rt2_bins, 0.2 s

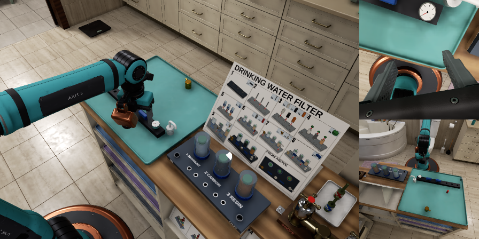R 503 -81 139, -1 -1 -100, 27 -96 1, 69. Camera 48 -571 844, 55 38 -74, 54 -84 -3

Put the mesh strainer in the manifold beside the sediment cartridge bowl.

0 134 165 123 128 127 139 94
